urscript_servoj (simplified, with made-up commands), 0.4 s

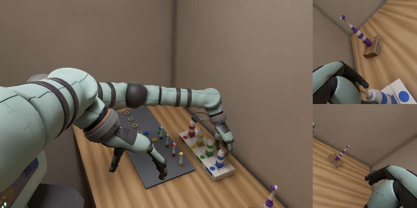R joints 135 39 -89 121 -116 93 -98, 342 33 1205, 0 0 -100, 100 0 0, 81, tips 13 -10 103, 18 89 104, 3 90 105. L joints 53 52 -38 40 122 -76 -44, 590 418 914, -1 0 -100, -67 74 1, 18, tips 12 -18 105, 13 -60 106, 6 -36 63. Torso joints 313. Base. Camera 423 -310 1586, -10 84 -54, 99 10 -2
right: servoj([2.3565, 0.6885, -1.5518, 2.1085, -2.0191, 1.6184, -1.7051])
right: rq_move(0)
right: set_thumb([0.013, -0.010, 0.103])
right: set_index([0.018, 0.089, 0.104])
right: set_middle([0.003, 0.090, 0.105])
left: servoj([0.9183, 0.9106, -0.6546, 0.7045, 2.1287, -1.3228, -0.7740])
left: rq_move(199)
left: set_thumb([0.012, -0.018, 0.105])
left: set_index([0.013, -0.060, 0.106])
left: set_middle([0.006, -0.036, 0.063])
set_torso([0.313])
set_base([0.000, 0.000, 0.0000])

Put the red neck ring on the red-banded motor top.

left: servoj([0.9305, 0.9734, -0.6497, 0.8048, 2.1392, -1.3671, -0.6734])
left: rq_move(200)
left: set_thumb([0.013, -0.018, 0.105])
left: set_index([0.012, -0.060, 0.106])
set_base([0.000, 0.000, 0.0001])
